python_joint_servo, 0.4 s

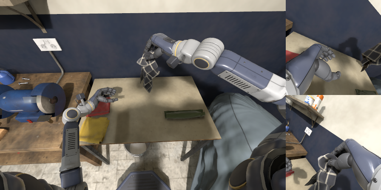R joints 52 88 -76 107 66 -30 32, 555 -47 1242, 43 48 -76, 63 45 64, 1, tips 16 37 126, 22 53 126, 4 53 126, -13 49 122, -28 49 109. L joints 48 9 -35 96 65 -55 17, 538 135 1002, 25 -90 -34, -96 -27 0, 50, tips 15 -14 124, 21 -79 125, 4 -80 125, -12 -80 122, -27 -81 109. Torso joints 647. Base. Head -3 50. Camera 110 -5 1504, 64 -3 -77, -5 -100 0
right.servo_j([0.902, 1.539, -1.318, 1.863, 1.157, -0.531, 0.560])
right.gripper.move(0.001)
right.move_thumb(0.016, 0.037, 0.126)
right.move_index(0.022, 0.053, 0.126)
right.move_middle(0.004, 0.053, 0.126)
right.move_ring(-0.013, 0.049, 0.122)
right.move_little(-0.028, 0.049, 0.109)
left.servo_j([0.835, 0.157, -0.614, 1.683, 1.131, -0.967, 0.298])
left.gripper.move(0.050)
left.move_thumb(0.015, -0.014, 0.124)
left.move_index(0.021, -0.079, 0.125)
left.move_middle(0.004, -0.080, 0.125)
left.move_ring(-0.012, -0.080, 0.122)
left.move_little(-0.027, -0.081, 0.109)
torso.move(0.647)
base.move(0.000, 0.000, 0.000)
head.move(-0.054, 0.872)

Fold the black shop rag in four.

right.gripper.move(0.000)
right.move_thumb(0.017, 0.065, 0.114)
right.move_index(0.020, 0.038, 0.120)
right.move_middle(0.004, 0.045, 0.122)
right.move_ring(-0.012, 0.048, 0.121)
left.move_middle(0.004, -0.079, 0.125)
